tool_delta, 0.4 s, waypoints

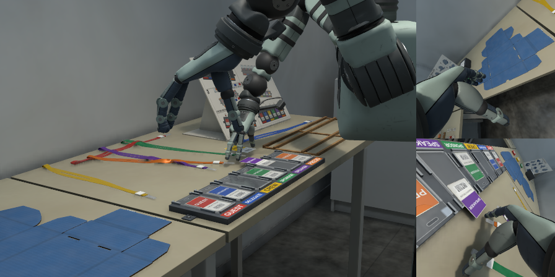R 96 404 1461, 3 100 4, -55 5 -83, 81, tips 6 -21 98, 18 85 105, 4 120 94, -8 36 47. L -11 157 716, 0 100 0, 98 0 -20, 81, tips 13 10 103, 18 -89 104, 3 -90 105, -11 -90 102. Base. Camera 427, 0 24 97, 100 2 0

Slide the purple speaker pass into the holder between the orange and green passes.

R508502500500500500500t500498499i500502499m500500500r500500500 L500500500 B500500500
